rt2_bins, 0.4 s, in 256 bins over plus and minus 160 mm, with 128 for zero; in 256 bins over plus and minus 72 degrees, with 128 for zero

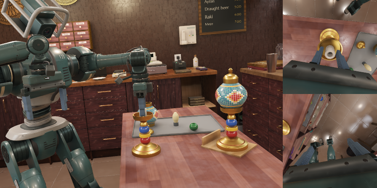R 402 -200 250, 0 0 -100, 0 -100 0, 110. L 506 145 173, -1 1 -100, -57 82 1, 41. Base. Camera 1161 -618 430, -64 75 -18, 77 64 -8

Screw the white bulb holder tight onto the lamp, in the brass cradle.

0 128 128 128 128 128 128 0 128 128 128 128 127 212 159 128 128 128
